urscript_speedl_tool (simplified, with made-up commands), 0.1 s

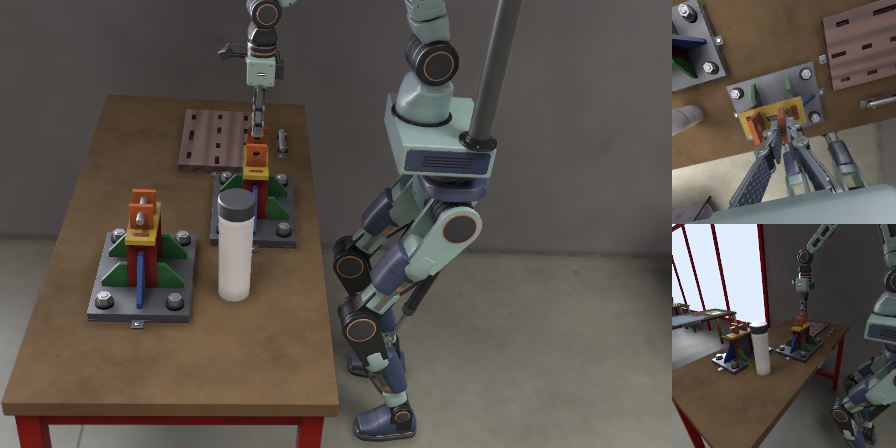R -95 867 1635, 0 100 -1, -8 1 100, 9. Base. Camera 1839, 6 56 82, 99 -10 0

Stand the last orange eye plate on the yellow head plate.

speedl(in_tool([0.014, 0.003, 0.020, -0.16, -0.31, 0.00]), a=5)
rq_move(255)
set_base([0.000, 0.000, 0.00])
